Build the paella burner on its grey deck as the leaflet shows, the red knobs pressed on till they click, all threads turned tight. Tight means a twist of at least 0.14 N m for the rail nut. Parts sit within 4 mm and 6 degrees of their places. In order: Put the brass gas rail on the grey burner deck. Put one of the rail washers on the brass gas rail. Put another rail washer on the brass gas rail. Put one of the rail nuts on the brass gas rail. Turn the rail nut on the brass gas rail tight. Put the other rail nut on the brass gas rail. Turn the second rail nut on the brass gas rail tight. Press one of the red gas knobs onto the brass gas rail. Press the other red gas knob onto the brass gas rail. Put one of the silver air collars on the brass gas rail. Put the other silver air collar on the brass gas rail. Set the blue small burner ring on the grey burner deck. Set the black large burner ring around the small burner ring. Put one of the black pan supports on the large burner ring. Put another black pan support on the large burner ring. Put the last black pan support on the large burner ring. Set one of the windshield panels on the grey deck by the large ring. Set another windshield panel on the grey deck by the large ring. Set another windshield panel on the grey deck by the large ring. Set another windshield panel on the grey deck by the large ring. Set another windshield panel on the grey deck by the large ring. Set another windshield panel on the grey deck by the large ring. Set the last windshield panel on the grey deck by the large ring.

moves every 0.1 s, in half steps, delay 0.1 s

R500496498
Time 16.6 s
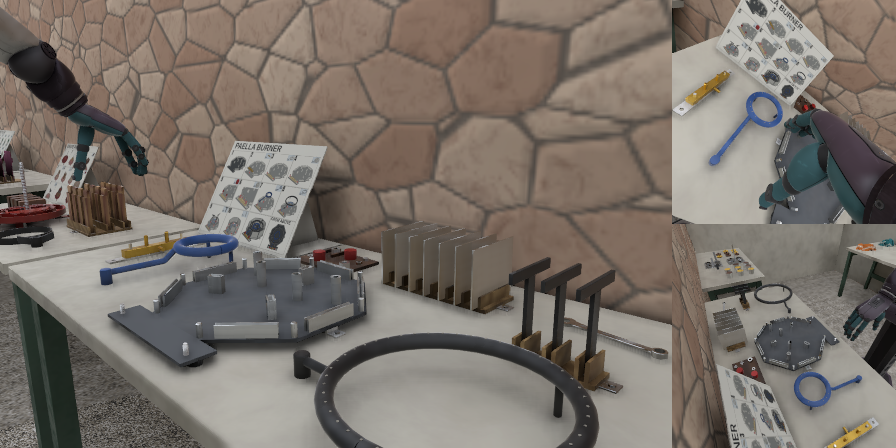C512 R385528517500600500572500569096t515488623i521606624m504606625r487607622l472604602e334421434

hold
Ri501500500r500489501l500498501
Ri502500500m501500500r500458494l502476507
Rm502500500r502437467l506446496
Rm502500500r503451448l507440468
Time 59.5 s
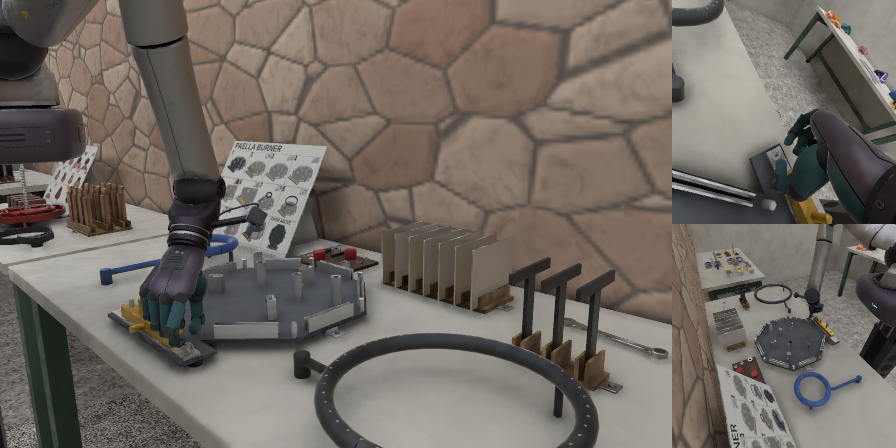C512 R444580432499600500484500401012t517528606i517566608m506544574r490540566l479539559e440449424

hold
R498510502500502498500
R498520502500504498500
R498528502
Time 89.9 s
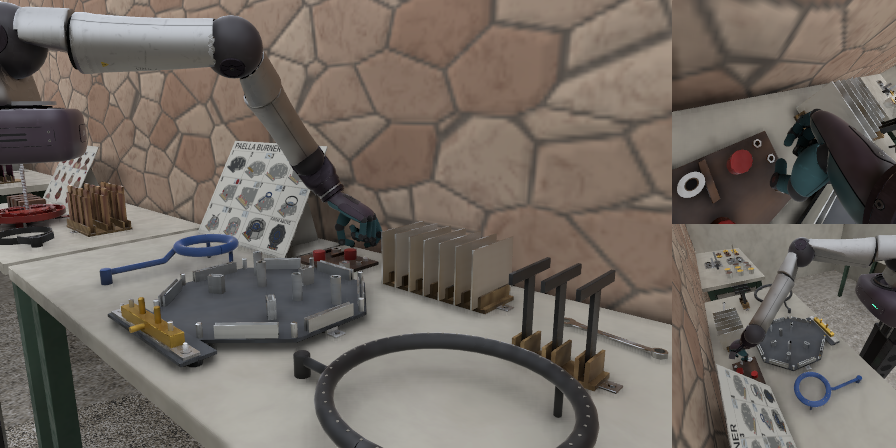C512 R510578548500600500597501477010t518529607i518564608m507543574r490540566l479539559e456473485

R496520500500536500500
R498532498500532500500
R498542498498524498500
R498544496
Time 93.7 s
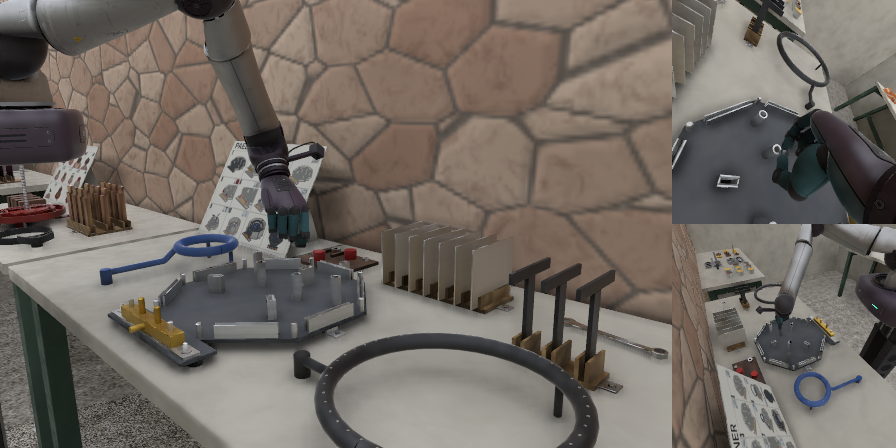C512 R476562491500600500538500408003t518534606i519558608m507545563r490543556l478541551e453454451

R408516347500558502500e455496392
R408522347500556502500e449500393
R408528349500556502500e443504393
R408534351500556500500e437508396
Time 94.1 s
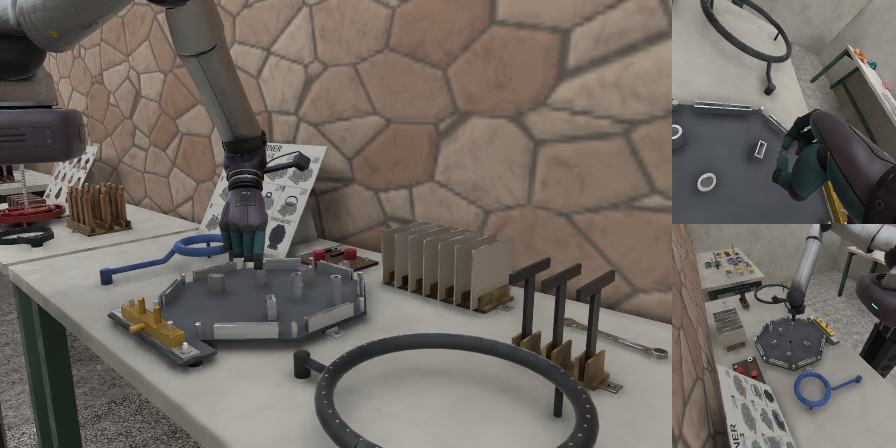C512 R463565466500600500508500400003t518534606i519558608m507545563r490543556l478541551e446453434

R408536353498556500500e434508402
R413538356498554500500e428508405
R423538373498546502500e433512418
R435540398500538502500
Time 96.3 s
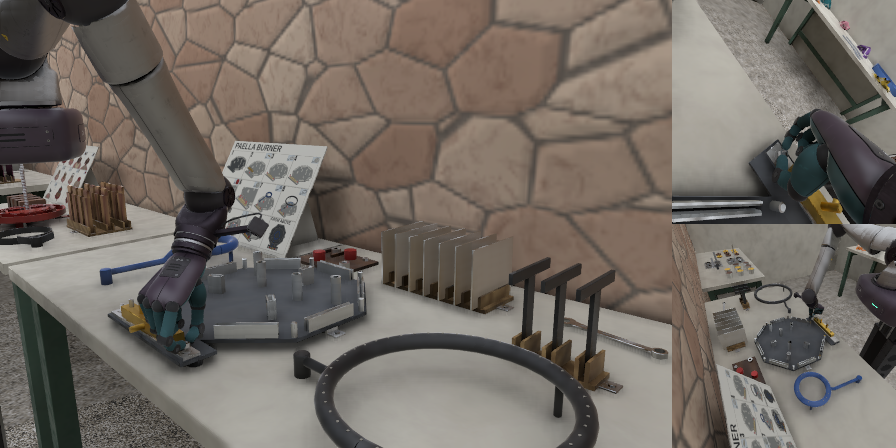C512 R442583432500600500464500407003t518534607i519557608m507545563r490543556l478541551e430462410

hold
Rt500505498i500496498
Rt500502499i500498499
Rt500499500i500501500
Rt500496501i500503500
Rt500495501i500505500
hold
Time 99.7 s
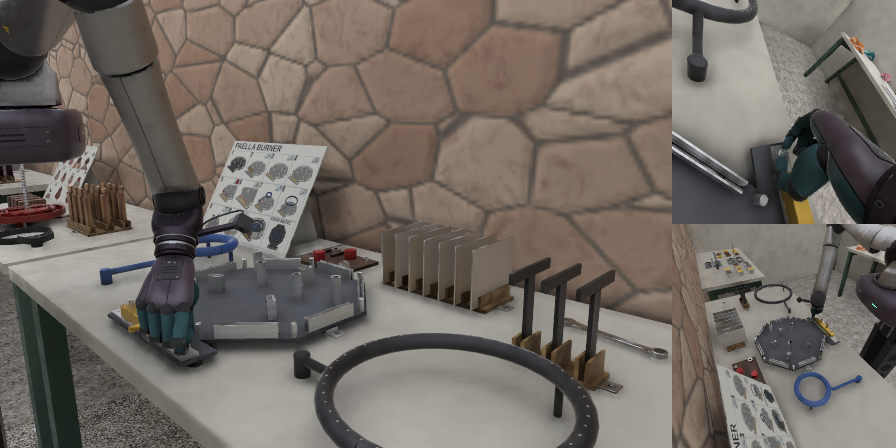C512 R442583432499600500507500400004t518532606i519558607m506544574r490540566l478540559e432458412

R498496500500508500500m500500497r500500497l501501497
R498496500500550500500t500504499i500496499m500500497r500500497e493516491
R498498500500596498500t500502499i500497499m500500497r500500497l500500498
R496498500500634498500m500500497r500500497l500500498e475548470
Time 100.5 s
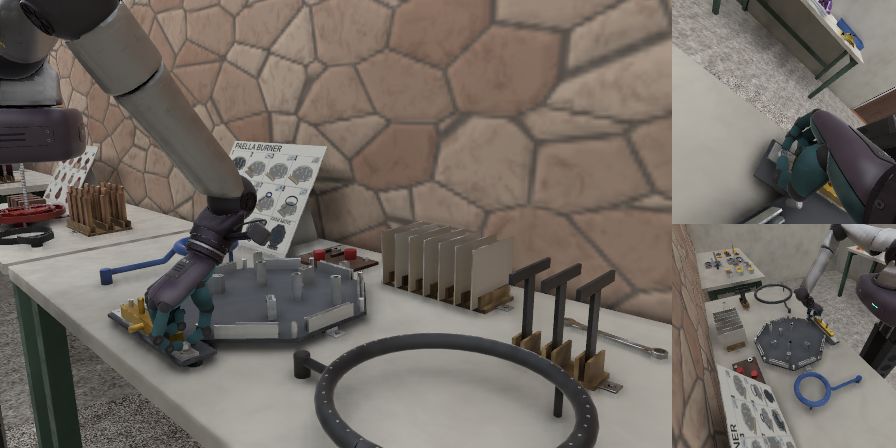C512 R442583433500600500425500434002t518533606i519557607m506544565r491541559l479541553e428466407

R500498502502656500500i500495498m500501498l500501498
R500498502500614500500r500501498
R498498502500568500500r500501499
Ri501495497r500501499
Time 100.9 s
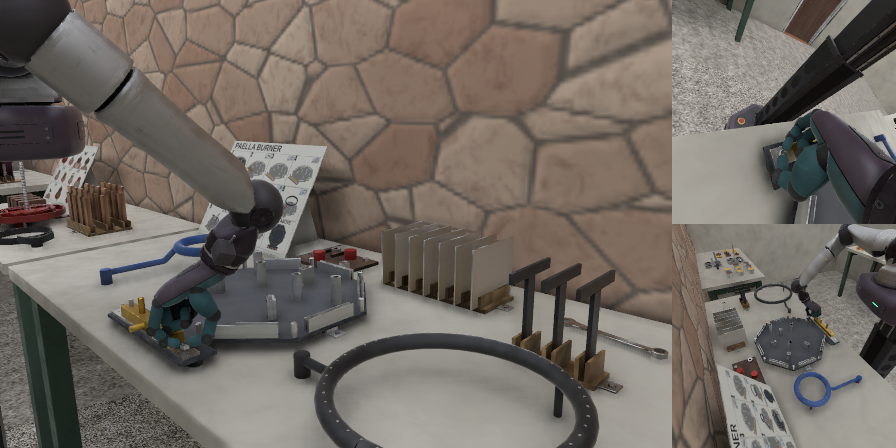C512 R442583433500600500400500504003t518534606i518558608m506545563r490542556l478542551e418472399

hold
Ri501496498
Rt500502499i500497499
Rt500501499i500498499m500500501r500500501l500500501
Rt500501500i500499500m500500501r500500501
Rt500499500i500501500m500500499r500500499l500500499
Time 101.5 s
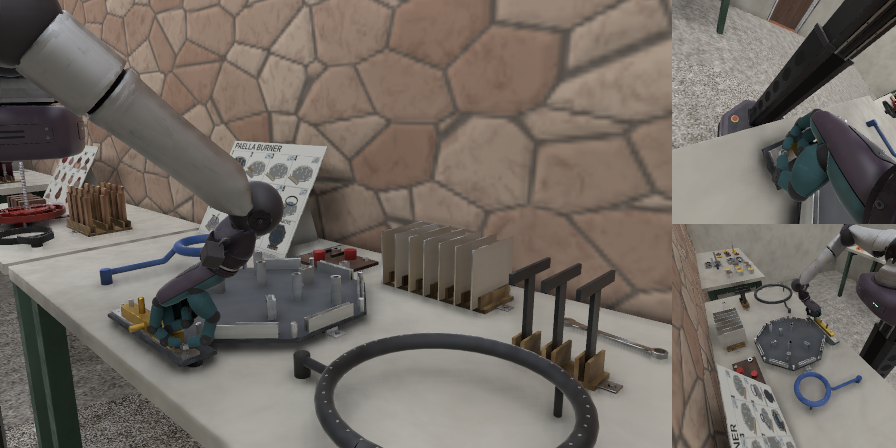C512 R442583433500600500401500513003t518534606i518558608m506545564r490542557l478542551e416473398

Rt500496500i500503500m500500499r500500499l500500499
Rt500495500i499505500
hold
Rt500499500i500503500m500499505r500499504l501498503
Rt500501500i500502500m500498507l500499503
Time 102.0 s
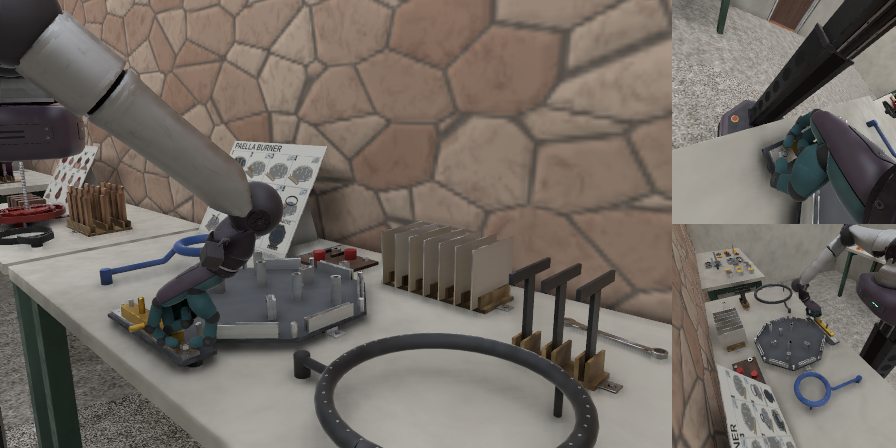C512 R442583433500600500401500512010t518529606i518562608m506545563r490542556l478542550e416473398

Ri500501500m500499507r500499507l501498505
R498504502m500500506r500499505l500499503
R498510502r500499504
R498514502l500500502
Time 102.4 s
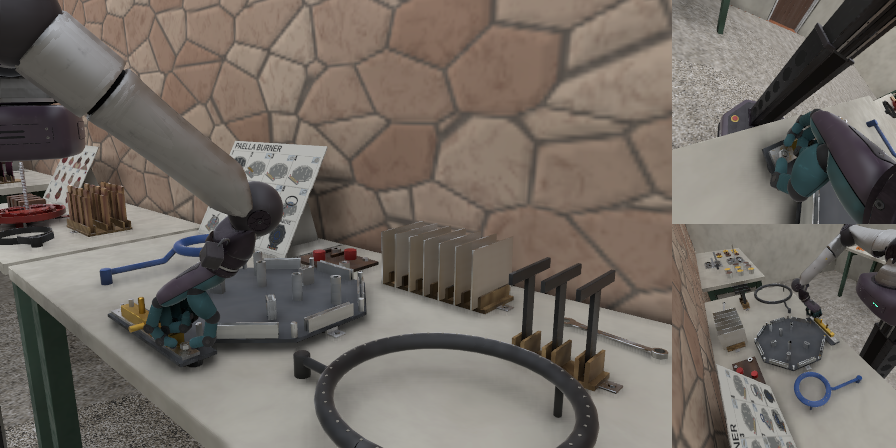C512 R442584433500600500401500512009t518530606i518564608m506543571r490540563l478540556e416473398

R498512500r500500503
Rm500501502
Rr499501503l501500502
hold
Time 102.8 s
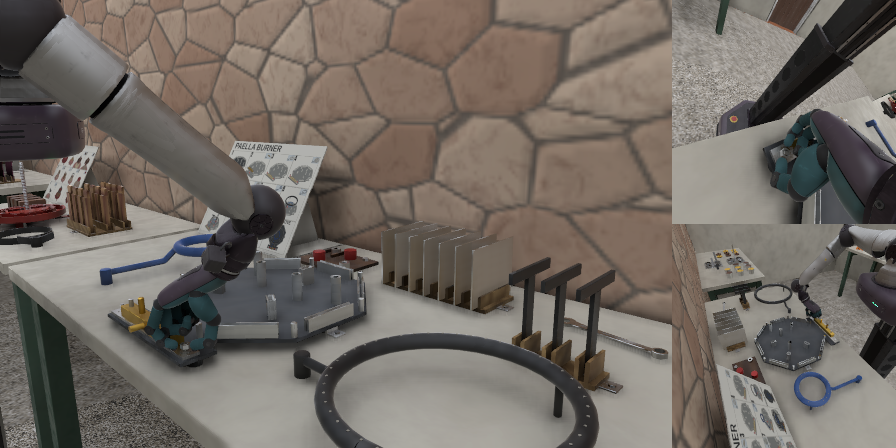C512 R442584433499600501401499513009t518530606i518564608m506543573r491539565l478540557e416474398

hold
hold
R494500501500450496500r500502501
R492490501500400496500
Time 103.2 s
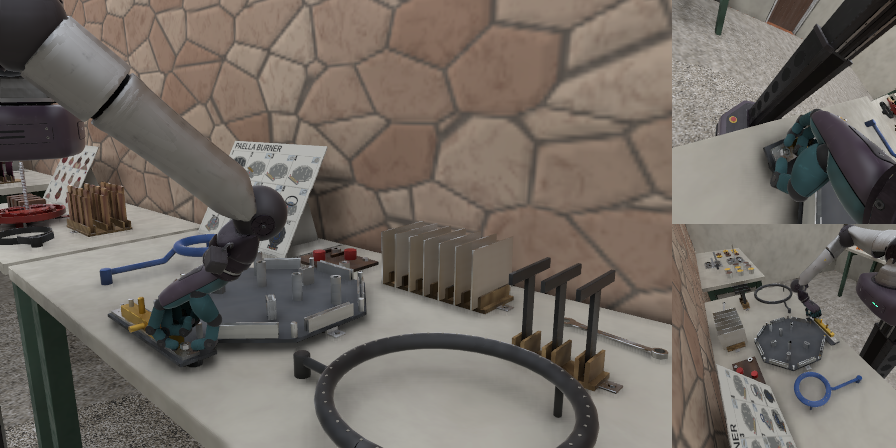C512 R443584433498600501401498513009t518530606i518564608m506544574r490540566l479540559e417474399

R494488499500360496500e561452542
R492490499500344496500e559448546
R487492495498338498500e553444545
R494492499500336496500m500500499r500501501e549444547
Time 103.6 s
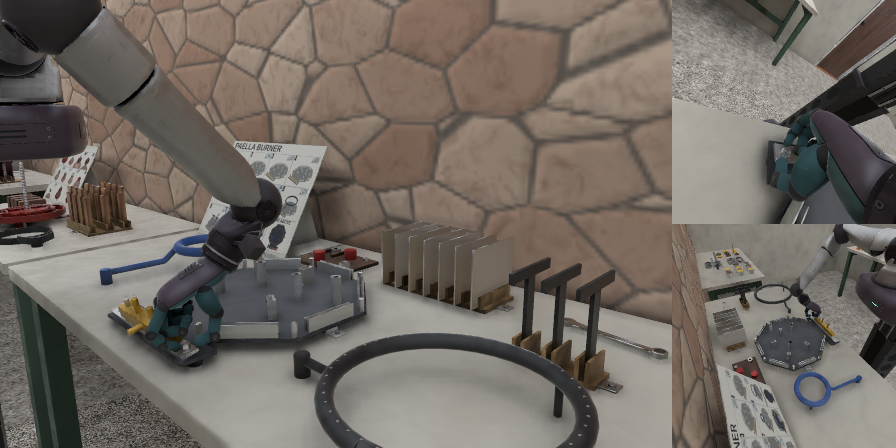C512 R443584432498600501411499455009t518530606i518564608m506544575r490540566l479540559e425469404

R500494500500336498500r500499500e541446542
R502494502500344500500r500499499
R498494504500386500500
R496494504500432500500
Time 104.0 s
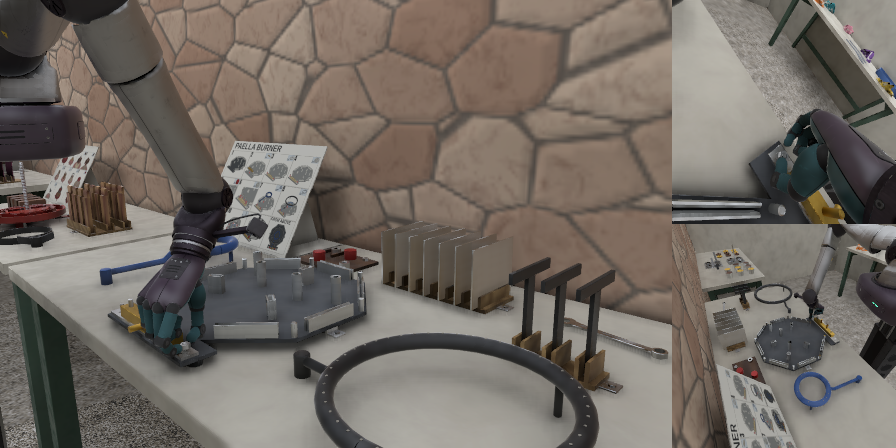C512 R442583432500600500478500403009t518530606i518564608m506544574r490540566l479540559e431460411

hold
Rm500500501
hold
hold
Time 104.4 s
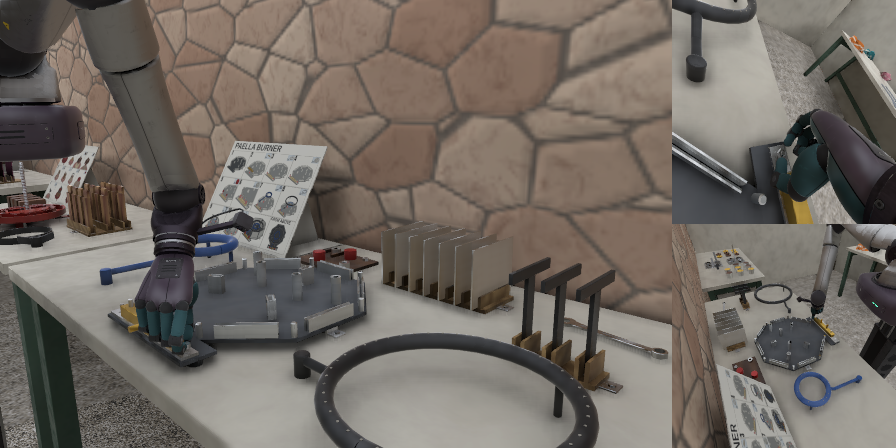C512 R442583432500600500507500400009t518530606i518564608m506544574r490540566l479540559e433457413

Rt499505500i500495500
hold
Ri501495500
Rt500501500i501495500
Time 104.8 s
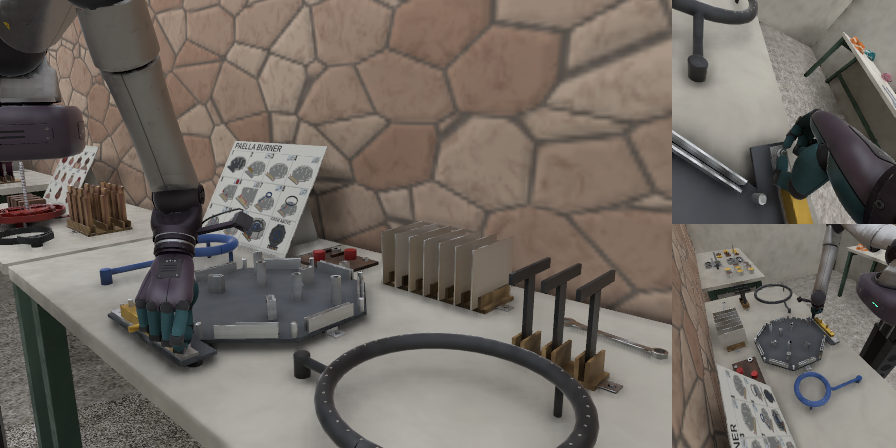C512 R442583432500600500507500400004t518533606i518560608m506544574r490540566l479540559e433457413

Rt500497500i501495500
Rt500501499i500497498
R498498500500508500500t500504498i500496497m500500498r500500498l500500499
R498498502500550500500t500506498i501495497m500500497r500500497l500500498e493520491
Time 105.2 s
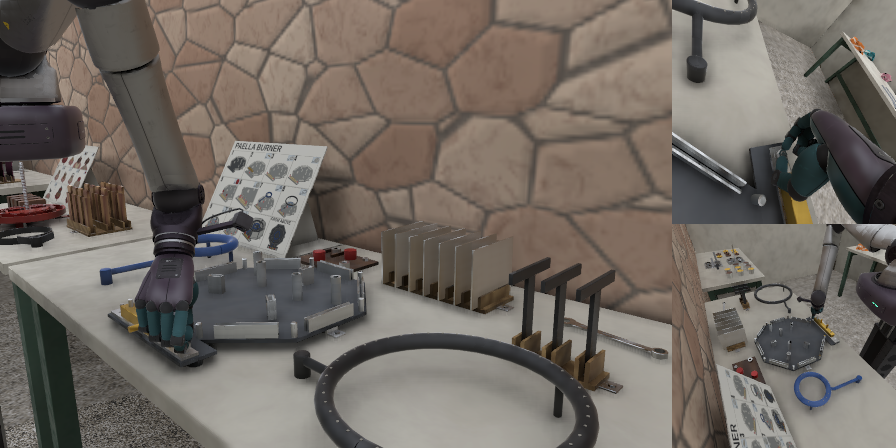C512 R442583432500600500507500400004t518532606i518557608m506544574r490540566l479540559e433457413

R498498502498596500500i501494497m500500497r500500497l500500497
R498498502500634500500t500506498i501493497m500500497r500500497e472544467
R498498502500652500500t500506497i501492496m500500497r500500497l500500498
R498498502500660500500t501507497m500500497r500501498l500501498e451554451
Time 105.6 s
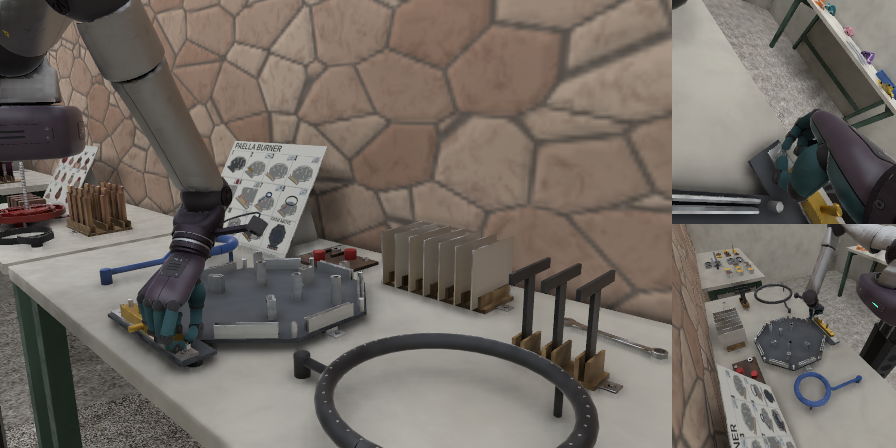C512 R442583432500600500459500409003t518533607i518558609m506544570r490540562l479540556e431461411

R498500504500664500500t501508496i502491495m500500497r500501498
R500500504500664500500
R500500502502656500500t501509495i502490494
R500498500502614500500t501510495
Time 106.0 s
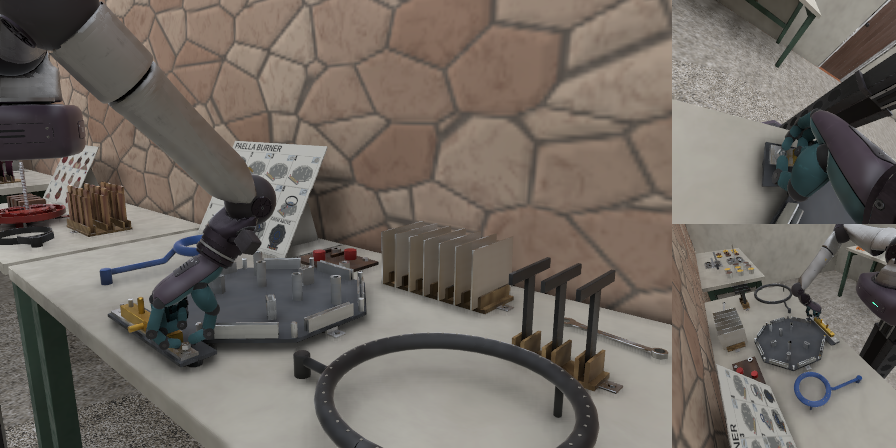C512 R442583433500600499404500473003t518533607i519558609m506544567r490541560l478541554e423469403

R500500502502568500500i502489493
Rt501512494i502488493
hold
hold
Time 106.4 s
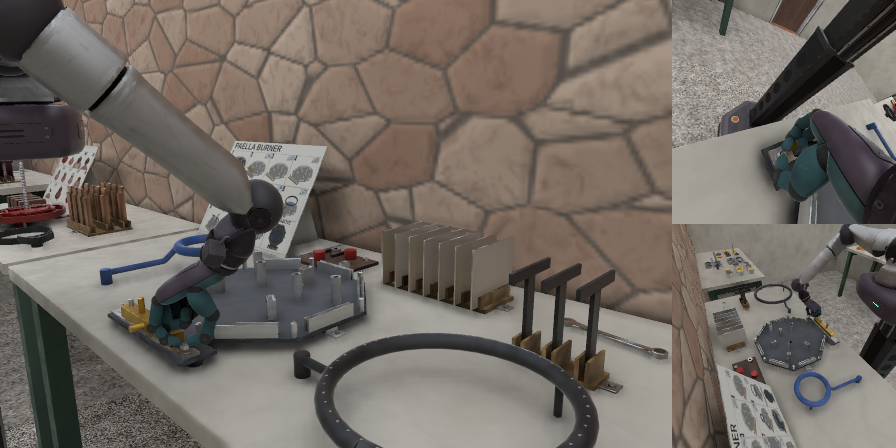C512 R442583433500600500401500511002t518533606i518557608m506544567r490541560l478541554e416472398

Rt501514493i503487492m500500499r500501499l501500499
Rt501511495i502489494l500500499
R498500502500496500500t500504498i501496498
R498500502500486500500t500499500i500501500m500500501r500499501l500500501
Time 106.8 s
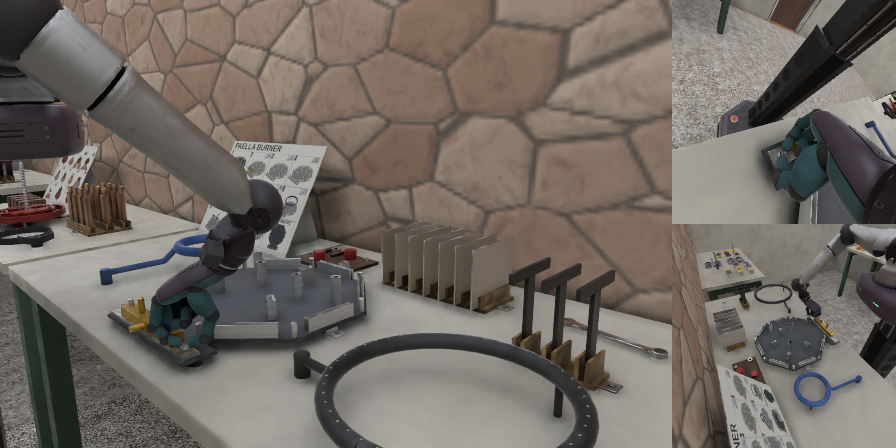C512 R442583433500600501401500512002t518534607i518557608m506544566r490542559l478541553e416472398

R498500500500446500500t500496500i500503500r500499501l500500501e526494517
R498500500500400500500t500494500i499506500
R498498500500366498500i499507500m500500503r500500502l500499502
R496498500498348500500t499500500m500499505r500500505l501498503e566460552
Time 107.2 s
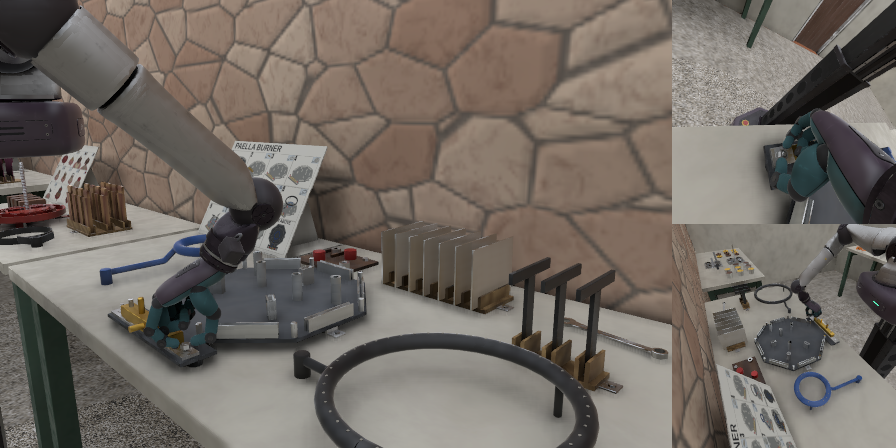C512 R442583433500600501402500481009t518529606i518562608m506544567r490540559l478541554e419471400

R498496498498342498500t500502500i500501500m500500505r500500505l501499504
R498496498498342500500m500500504r500499503l501499502
R500494498498342500500r500500502l500500502e541448542
R498494500500350500500
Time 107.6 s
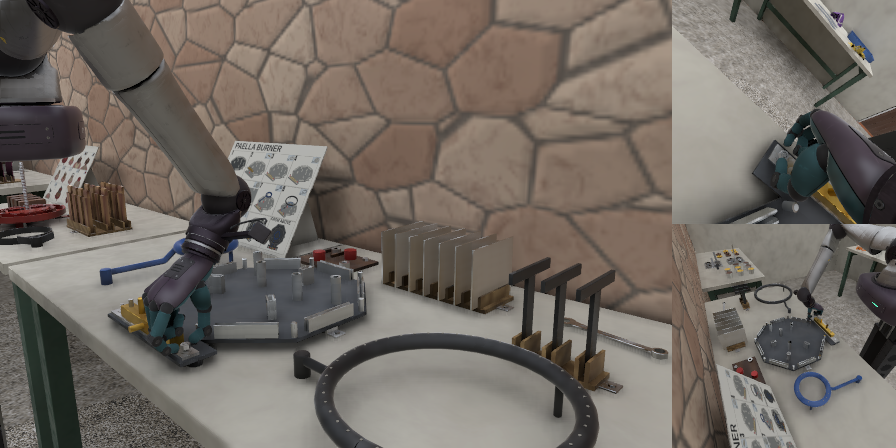C512 R442583432500600500449500414009t518530606i518564608m506544573r490540565l479539558e429464408

R498496502500388500500m500500501
R496496504
R496496504500472500500
R498496502
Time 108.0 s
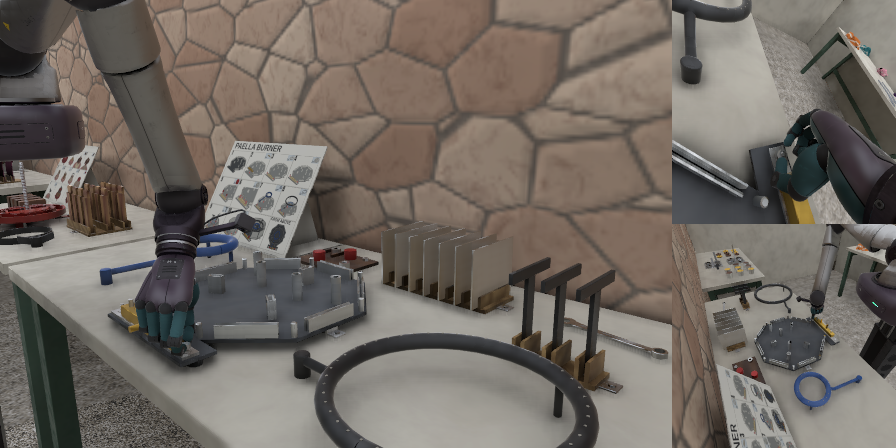C512 R442583432500600500505500400009t518530606i518564608m506543574r490540566l479539559e433458413

hold
Rt499499500
Rt499505500i500494500
hold
Ri501494499
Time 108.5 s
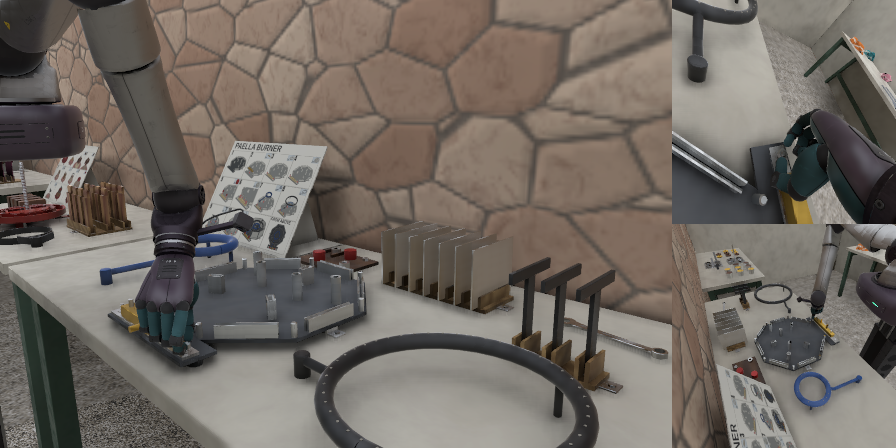C512 R442583432500600500507500400007t518531606i518563608m506543574r490540566l479539559e433457413

Rt500498500i501494500
Rt500501498i501496498
Rt500502498m500500498r500500499l500500499
R498498502500508500500t500506498i501495497m500500497r500500498l500501498
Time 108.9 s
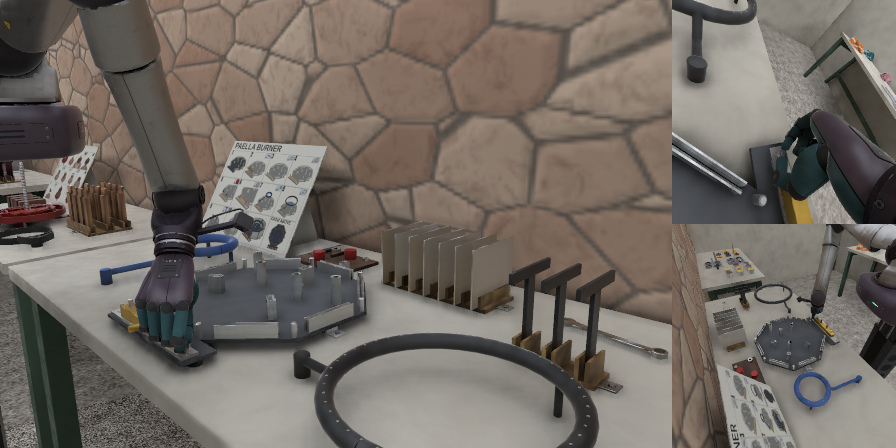C512 R442583432500600500507500400004t518532607i519557609m506543574r490540566l479539559e433457413

R498498500500548500500t500506498i501494497m500500497r500500497e491520489
R498498500500596500500i501493496m500500497r500500497l501501497
R496498502500634500500t500506497i501492496m500500497r500500497e472544467
R496498502500654500500t501507497m500500497r500500497l500500498
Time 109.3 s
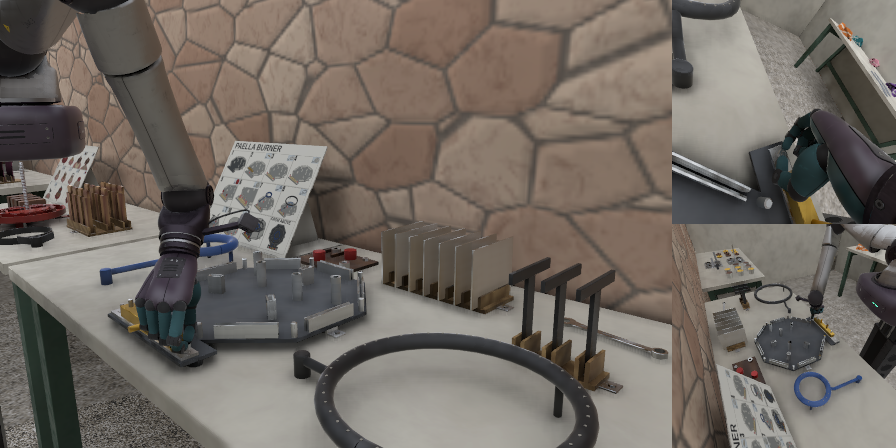C512 R442583432500600500487500401003t518533606i519558609m507544571r491540563l479540557e432459412

R498498504500660500500t501508496i502491495m500500497l500500498e453552453
R498498504500664500500r499501498
R500500504502664500500t501509495i502490494
R500498502502656500500t502510495e428546447
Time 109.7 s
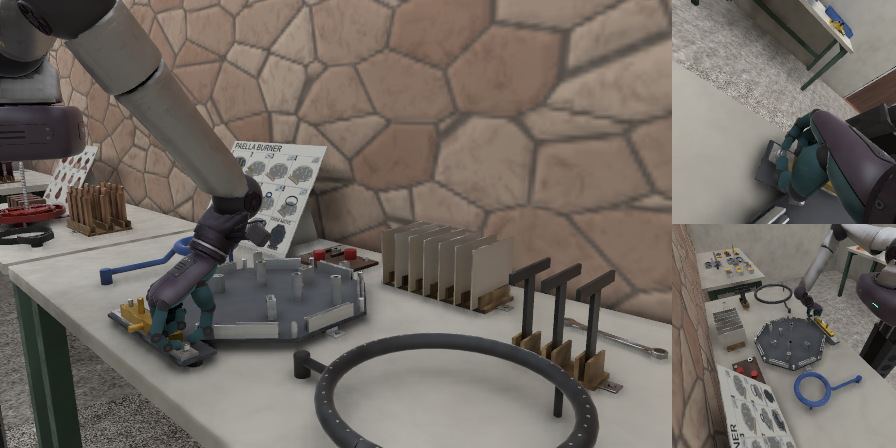C512 R442583433500600499418500443003t517533607i519558609m507544567r490541560l479540554e426467405

R500498502502614502500i502489493
R500500502500568500500t502511494i502488493
R498498500500530500500t502512494
Rt502512493i503487492
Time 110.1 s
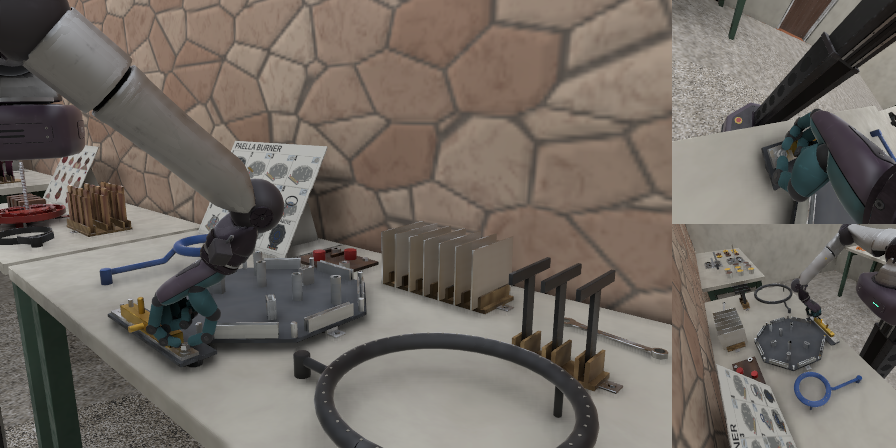C512 R442583433499600500400499507003t518533607i518558609m507544567r490541559l478540554e417472399

R498498500
Rt502513493i503486491m500501499r500501499l500501499
Rt501511495i502489494
R498500500500496500500t500504498i501496498m500499500r500500499l501500500
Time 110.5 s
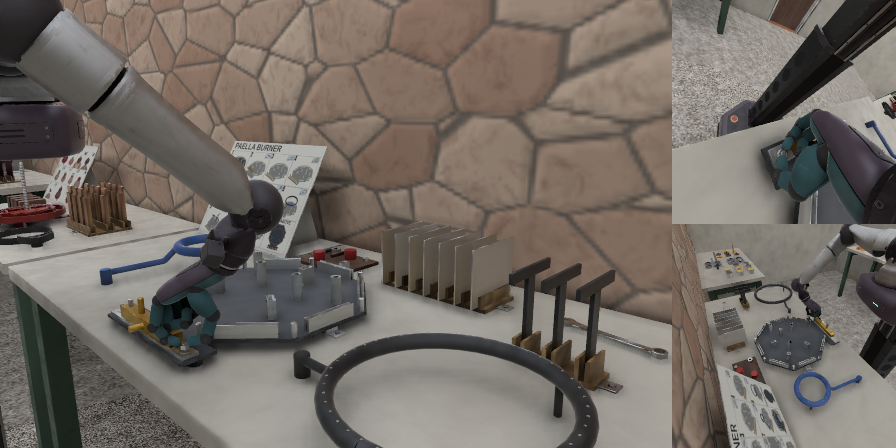C512 R442583433500600500401500512003t518533607i518558609m507544566r490541559l478541554e416472398

R498500500500486500500t500499500i500501500m500499501r500499501l500499501
R498500498500446500500t500496500i500503500
R496500498500400500500t500494501i499506500e552476533
R498498500500366500500i499505500
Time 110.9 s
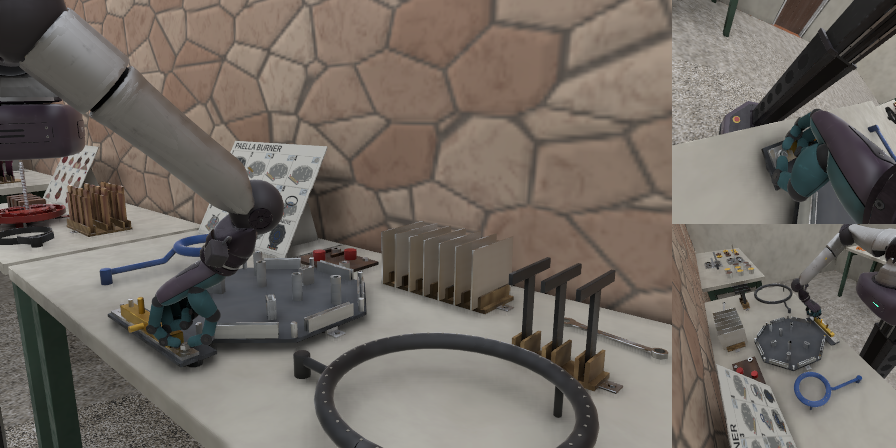C512 R442583433500600500400500504004t518532606i518559609m507543567r490541559l478540554e417472399

R496496500500350500500t500499500e559458546
R498494500500344498500t500502500i500502500m500500501
R498494498498342500500t500502499i500501499m500500504r500500502l501500502e549452547
R500496500498340500500m500500505l500500503
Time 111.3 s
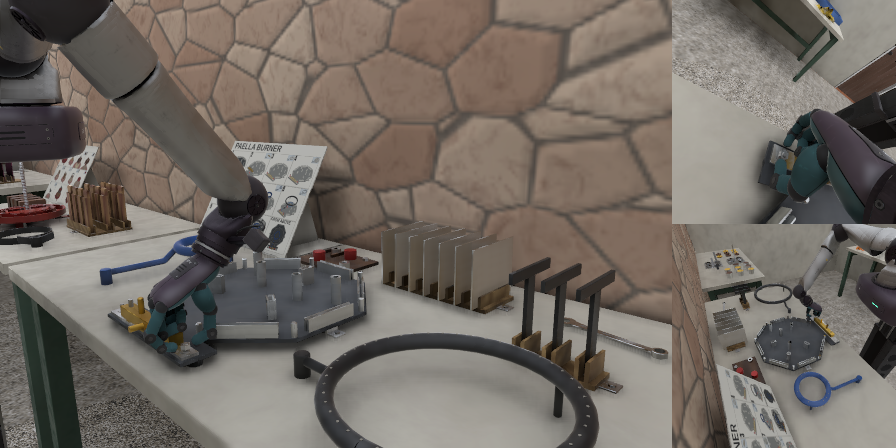C512 R442583432500600501424500435011t518528607i517564609m507543567r490541559l478540554e427466406

R498496502498348500500m500500505r500500502e532452535
R498494504500388500500r500500502l500500502
Rr500500502
R496496502500472500500m500500501r500500502l501500501
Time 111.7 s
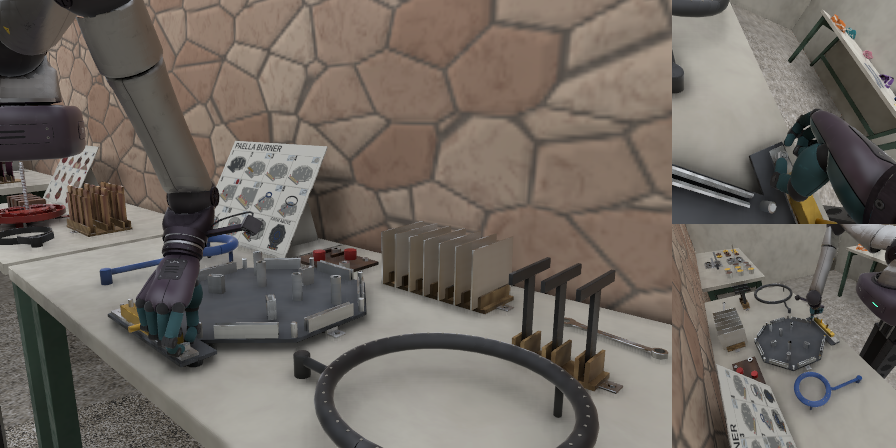C512 R442583432500600500495500400009t518530606i518565608m507543573r490541562l478540557e432459412

Rr500500502l501500501
Rr500500502
Rt499500500r500500502
Rt499505500i500495500l500499501
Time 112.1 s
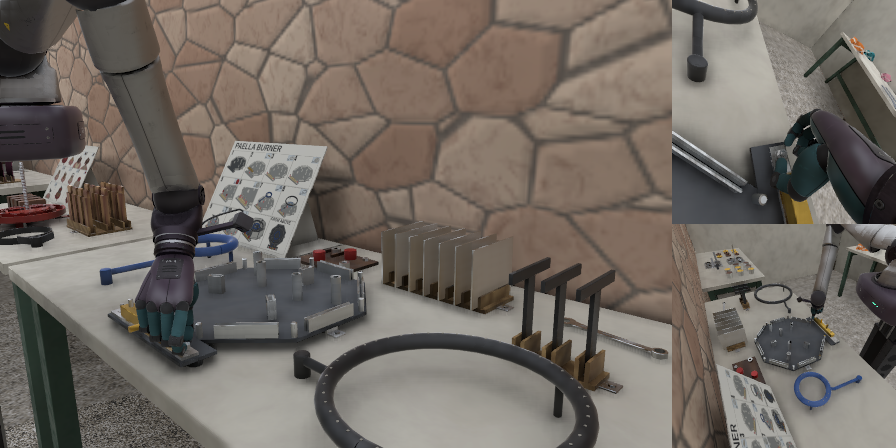C512 R442583432500600500507500400009t518529606i518565608m507543574r490541565l479540558e433458413

Ri501495500
Ri501495500
Rt499500500i501495500
Rt500497500i501495500
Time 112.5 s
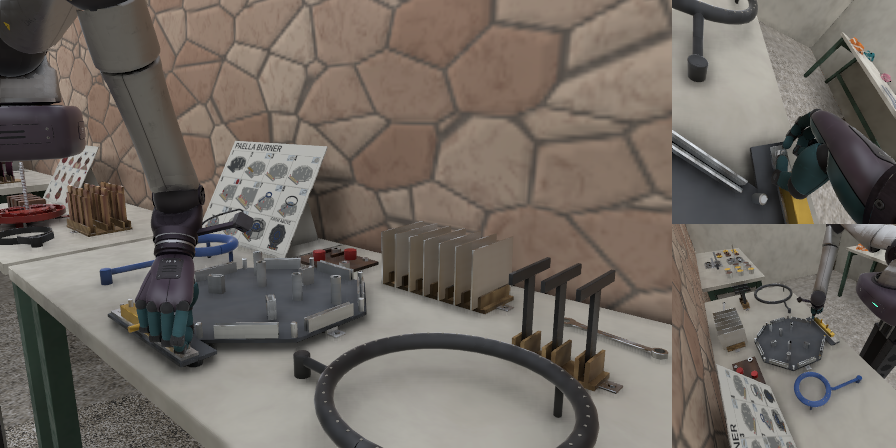C512 R442583432500600500507500400003t518533607i518559608m507543574r490541566l478539559e433458413

Rt500499499i500499499
R498498502500508500500t500503498i500497497m500500499r500500499l501500499
R498498502500550500500r500500498
R498498502500596498500t500504499i501496499m500500498l501500498e484528478
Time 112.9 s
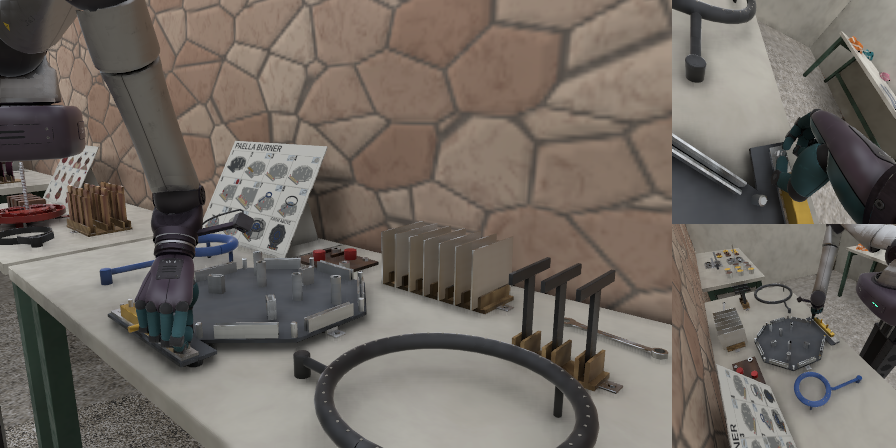C512 R442583432499600500505500400003t518532606i518557607m507543573r490541565l479539559e433458413

R498498502500634498500t500504498m500500498r500500498l500501498
R498498502500652500500t501505498i501495499m500500498r500500498e464550460
R498498504502660502500t501505497i500495498m500500498l500500499
R500498504502664502500t502506497r500501498l500500499e442552448
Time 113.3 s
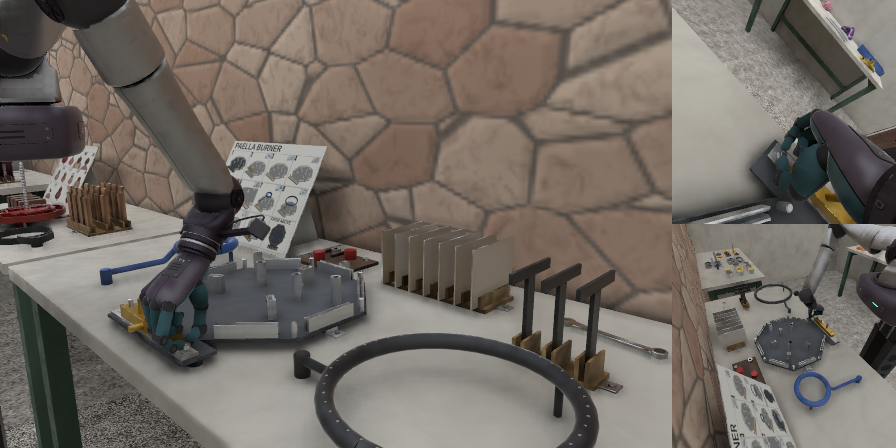C512 R442583432500600499441500419002t517533607i519557608m507543571r490540563l479540557e430463409

R500500504502664500500i501494496m500501498
R500498504500656500500t502507496l500500499
R500498502500614500500e439532458
R500500504500568500500t502509495i502492496m500500499r500500499l501500499
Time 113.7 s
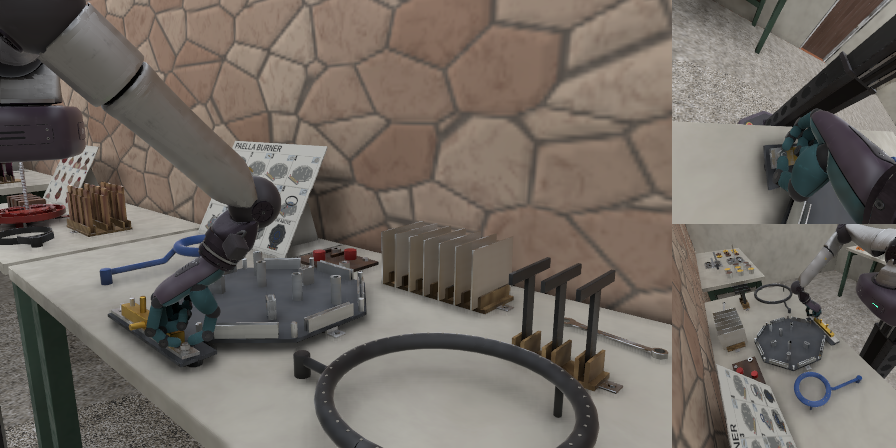C512 R442583433500600500400500492002t517533607i519557608m507544569r490541562l478540556e421470401

hold
Rt502511494i501489495m500500499r500501499l500501499
hold
Rt501512493i502488493m500500499
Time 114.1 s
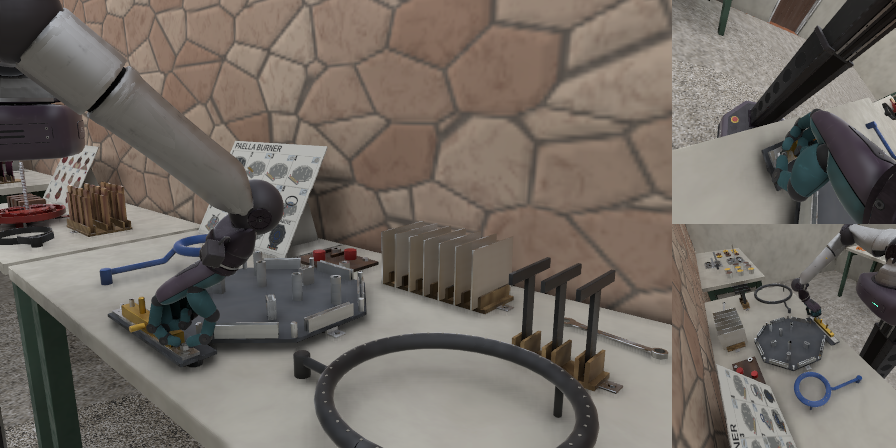C512 R442583433499600500401499512002t519533607i518557608m507544568r490542560l478540554e416472398

Rt500510495i502491495
R500502502500496500500t500503499i500497499
R498500500500486500500t500499500i497501500m500500501
R498500502500444500500t500496502i498503500
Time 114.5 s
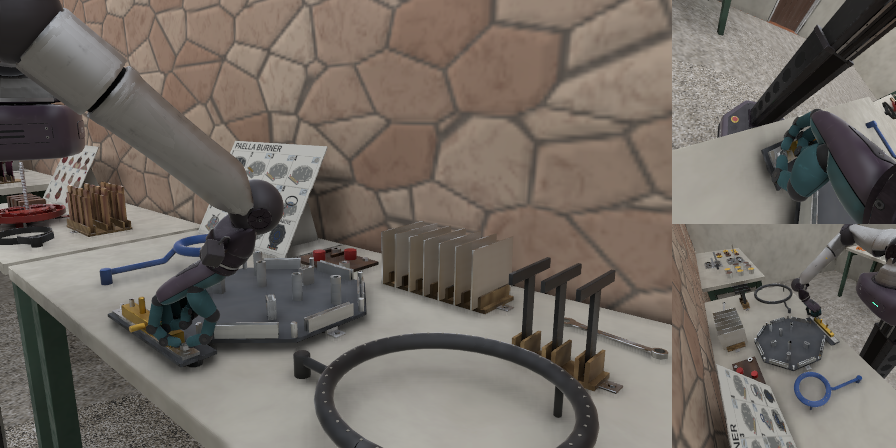C512 R442583433500600500401500511002t519534607i519557608m507544567r490542560l478541554e416472398

R498500500500400498500t500494502i499506500
R496498500500366500500t500496500i499508500m500500503r500499503l500500502e561466544
R494498499500350500500t499500498i499505499m500499504r500499506
R496498498500342500500i500502500m500500505r500499506
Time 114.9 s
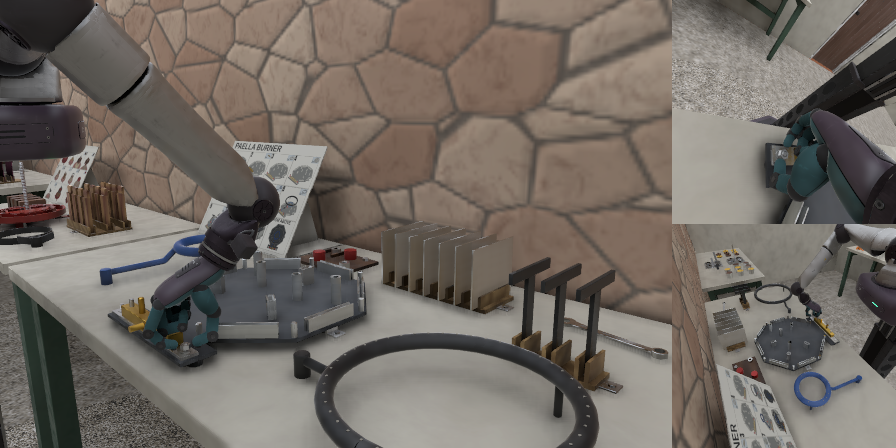C512 R442583433500600501408500462011t519528608i518564608m507544570r490541561l478541555e422469402

R500496498500340500500r500500503l500500502e549452547
R500496498498340500500i500499500r500500502
R500494500498350500500r500500501e530456535
R498494502500390500500m499500501l501500501
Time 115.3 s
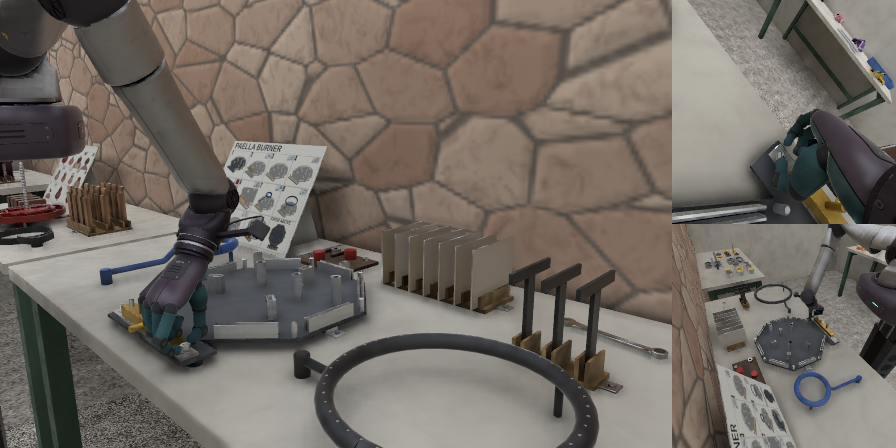C512 R442583432500600500469500405010t518530606i518564608m507544573r490540566l478541558e430462410

R496494504500436500500l501498502
Rl501499501
Rl500499501
hold
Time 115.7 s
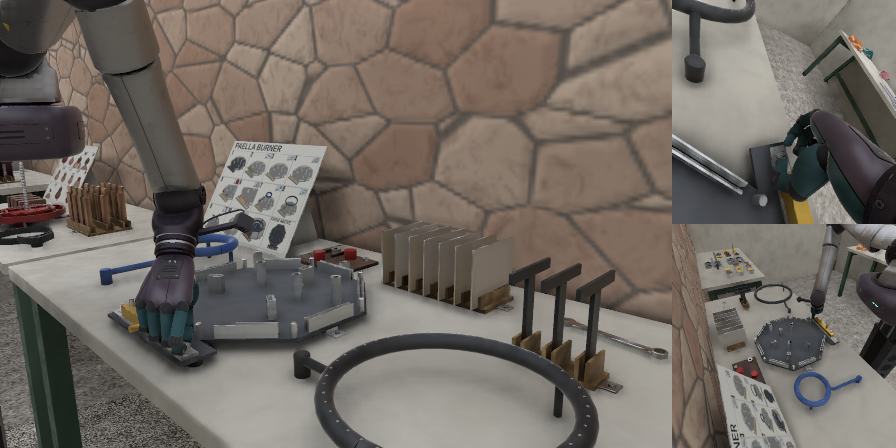C512 R442583432499600500506500400009t518530606i518564608m506544574r490540566l479539559e432458412

hold
R498498500t500505500i501495500
hold
Ri500495500
Rt499498500i500495500
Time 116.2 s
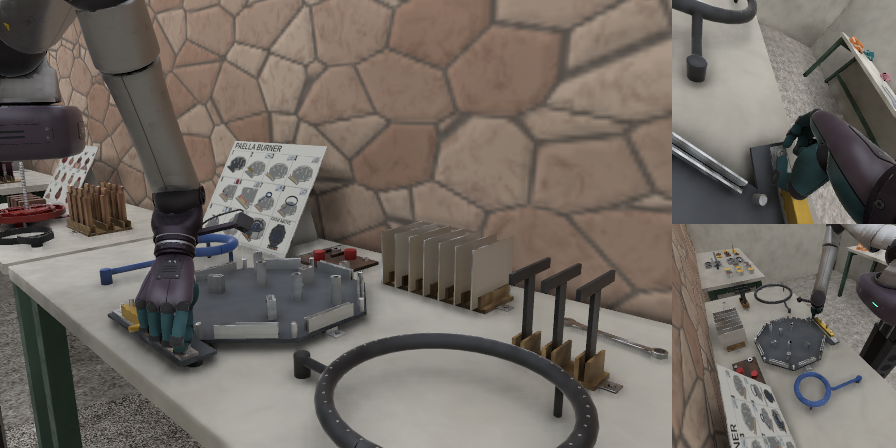C512 R442583432500600500507500400005t518533606i518561608m506544574r490540566l478539559e433458413

Ri500495500
Rt500501499i501497498
R498498502500508500500t500504498i501497497m500500498r500500498l501500499
R498498502500548500500t500506498i501495497m500500497r500500497l501501498
